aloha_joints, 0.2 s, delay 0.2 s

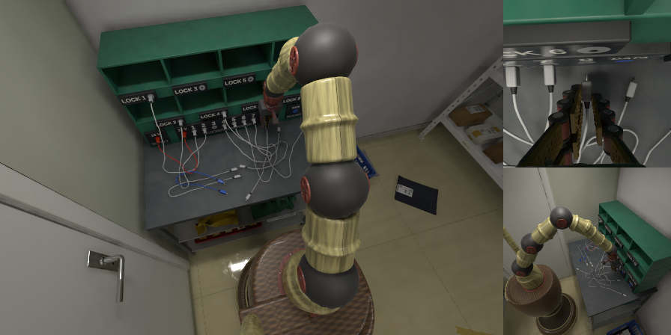R joints 7 37 8 96 4 25 -10, 709 -75 888, 23 0 -97, 0 -100 0, 12. Torso joints 221. Base. Camera 44 173 1696, 48 -13 -87, -26 -97 0
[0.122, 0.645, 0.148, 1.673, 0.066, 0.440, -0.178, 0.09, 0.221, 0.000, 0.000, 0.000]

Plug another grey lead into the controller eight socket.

[0.125, 0.647, 0.148, 1.673, 0.067, 0.439, -0.182, 0.00, 0.221, 0.000, 0.000, 0.000]
